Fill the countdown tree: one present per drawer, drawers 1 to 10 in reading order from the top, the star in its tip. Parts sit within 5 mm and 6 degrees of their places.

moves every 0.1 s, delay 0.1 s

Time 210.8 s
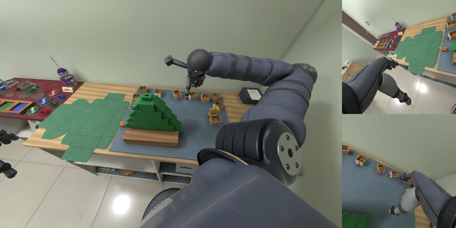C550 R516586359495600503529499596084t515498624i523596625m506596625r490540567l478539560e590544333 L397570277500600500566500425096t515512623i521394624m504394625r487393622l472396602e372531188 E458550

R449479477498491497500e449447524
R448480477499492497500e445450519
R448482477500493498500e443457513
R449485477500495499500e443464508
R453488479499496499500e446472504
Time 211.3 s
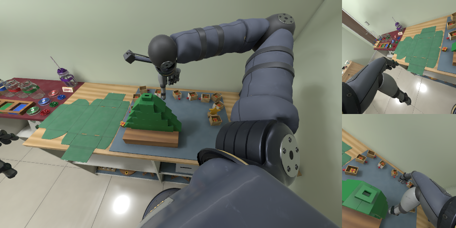C550 R491576349500600501515499599084t515498624i523596625m506596625r490540567l478539560e566523342 L397570277500600500566500425096t515512623i521394624m504394625r487393622l472396602e372531188 E458550

R464492484499497500500e459481501
R476495490
R489497495
hold
R501500500
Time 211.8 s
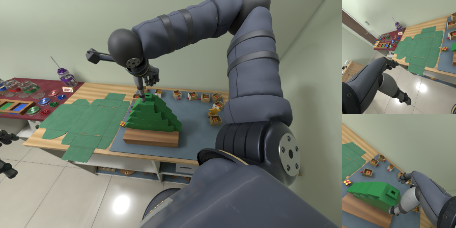C550 R474572341500600500511500599084t515498624i523596625m506596625r490540567l478539560e547513343 L397571277500600500566500425096t515512623i521394624m504394625r487393622l472396602e372532188 E458550

hold
hold
hold
hold
hold
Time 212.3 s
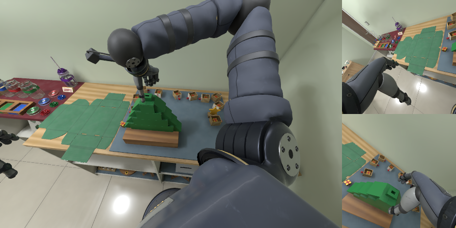C550 R474572341500600500511500599084t515498624i523596625m506596625r490540567l478539560e547513343 L397571277500600500566500425096t515512623i521394624m504394625r487393622l472396602e372532188 E458550

hold
R501505500
R501512500
R501521500
R500526500
R500525500500499500500
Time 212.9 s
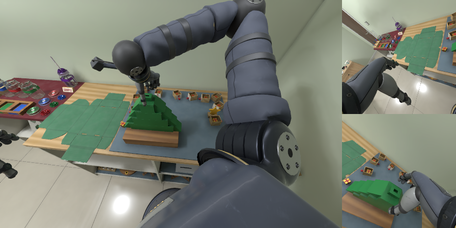C550 R474579341500600500511500599084t515498624i523596625m506596625r490540567l478539560e546516344 L397571277500600500566500425096t515512623i521394624m504394625r487393622l472396602e372532188 E458550

R501521500
R501513500
R500506500
R500502500
R500501500
